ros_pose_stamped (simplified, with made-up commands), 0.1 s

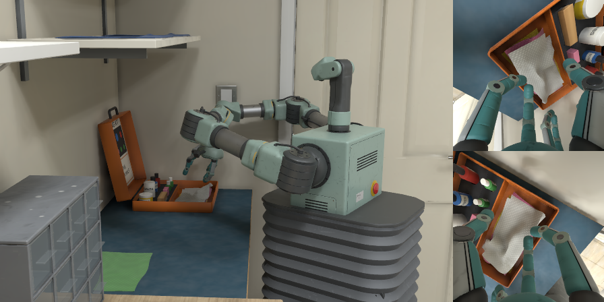R 666 -211 115, 34 -3 -94, -81 -51 -28, 47, tips 0 -71 147, 10 6 147, -10 5 146. L 582 -79 116, 31 -1 -95, 82 51 26, 47, tips 0 70 147, 10 -6 147, -10 -5 147. Base. Camera -654 1503 643, 57 -79 -21, -81 -58 0
right_pose: {position: {x: 0.6665, y: -0.2111, z: 0.1152}, orientation: {x: -0.856, y: 0.487, z: -0.158, w: 0.072}}
right_gripper: {position: 0.0467}
right_thumb: {thumb_x: 0.0000, thumb_y: -0.0706, thumb_z: 0.1471}
right_index: {index_x: 0.0100, index_y: 0.0063, index_z: 0.1466}
right_middle: {middle_x: -0.0103, middle_y: 0.0055, middle_z: 0.1464}
left_pose: {position: {x: 0.5819, y: -0.0787, z: 0.1158}, orientation: {x: 0.487, y: 0.859, z: 0.074, w: 0.140}}
left_gripper: {position: 0.0465}
left_thumb: {thumb_x: 0.0000, thumb_y: 0.0705, thumb_z: 0.1471}
left_index: {index_x: 0.0101, index_y: -0.0064, index_z: 0.1468}
left_middle: {middle_x: -0.0100, middle_y: -0.0054, middle_z: 0.1471}
base: {forward: 0.0000, left: 0.0000, turn_left: 0.000}

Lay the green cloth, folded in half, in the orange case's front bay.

right_pose: {position: {x: 0.6696, y: -0.2094, z: 0.1283}, orientation: {x: -0.859, y: 0.489, z: -0.147, w: 0.050}}
right_gripper: {position: 0.0469}
right_thumb: {thumb_x: 0.0000, thumb_y: -0.0701, thumb_z: 0.1469}
right_index: {index_x: 0.0101, index_y: 0.0063, index_z: 0.1466}
right_middle: {middle_x: -0.0104, middle_y: 0.0055, middle_z: 0.1464}
left_pose: {position: {x: 0.5848, y: -0.0766, z: 0.1288}, orientation: {x: 0.487, y: 0.861, z: 0.059, w: 0.132}}
left_gripper: {position: 0.0469}
left_thumb: {thumb_x: 0.0000, thumb_y: 0.0708, thumb_z: 0.1469}
left_index: {index_x: 0.0103, index_y: -0.0063, index_z: 0.1468}
left_middle: {middle_x: -0.0102, middle_y: -0.0054, middle_z: 0.1471}
